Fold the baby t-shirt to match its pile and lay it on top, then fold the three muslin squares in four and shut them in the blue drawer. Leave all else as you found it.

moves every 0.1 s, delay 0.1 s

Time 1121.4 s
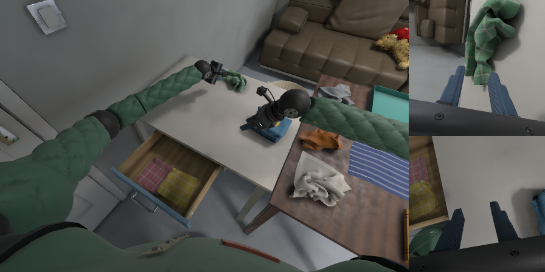C554 R539642364451582530560506580039e673597281 L525658472554556563463583457034e406624347 E506553

L499498500501500501500
L499499500501501502500
L499500501502502503500
L498501503502503505500e508490508
L498502504503503507500
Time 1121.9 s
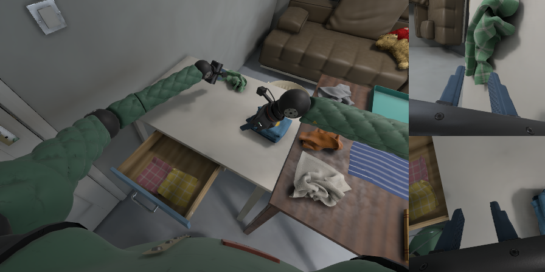C554 R539642364451582531560506580039e673597281 L525659473553557563460582460034e406623348 E506553

L498502505504504509500
L499504505505505510500
L498503507505506511503
L497505507505506513500
L497504509506507513500e514483513
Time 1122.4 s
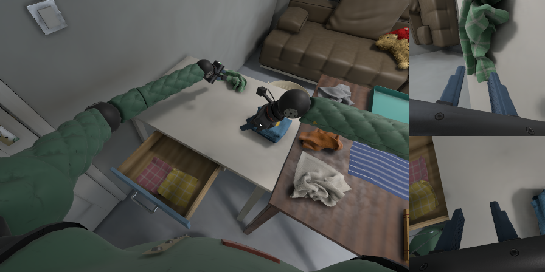C554 R539642364451582530560506580039e673597281 L525662477547561563440575472037e409617352 E506553

L497505509506507514500
L496505509505508515500
L497506508505508515500
L497505509506509515500
L498506509505509516500
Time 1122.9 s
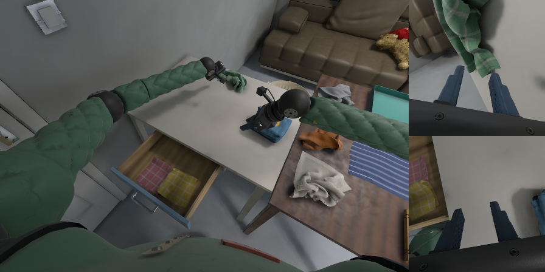C554 R539642364451582530560506580039e673597281 L524665482540566564421560488037e412610357 E506553

L497505510505509516500
L498506509505509515500
L497506509504509515500e525487509
L497505508504508514500e526487509
L497504508504508513500
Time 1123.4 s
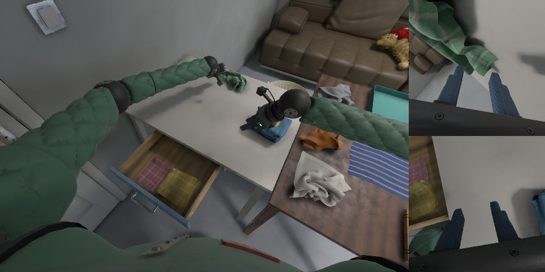C554 R539642364451582530560506580039e673597281 L522670488531570564406533508037e421602362 E506553

L498505506503508513500
L497504507502507512503
L497503506502506510500
L498503504502506509500
L498502503502505508500
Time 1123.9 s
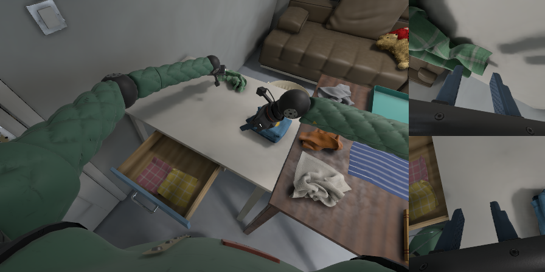C554 R539642364451582530560506580039e673597281 L522673492524573564403513522040e428598364 E506553

L498501503501504507500
L499500501501503505500
L499499500
L498499499500500501500
L499498499
